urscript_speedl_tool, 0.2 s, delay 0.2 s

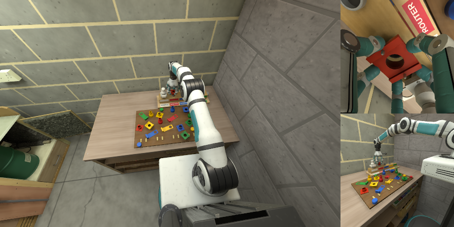R 28 739 783, 0 100 0, -99 0 -13, 59, tips 0 -40 147, 32 -11 147, 22 29 146, -21 29 146, -33 -11 147. Base. Head -7 54. Camera 876, 0 81 58, 100 0 0

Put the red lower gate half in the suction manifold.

speedl(in_tool([-0.001, 0.001, 0.053, 0.00, 0.00, 0.00]), a=5)
rq_move(184)
set_thumb([0.000, 0.000, 0.000])
set_index([0.000, 0.000, 0.000])
set_middle([0.000, 0.000, 0.000])
set_ring([0.000, 0.000, 0.000])
set_little([0.000, 0.000, 0.000])
set_base([0.000, 0.000, 0.00])
set_head([0.00, 0.00])
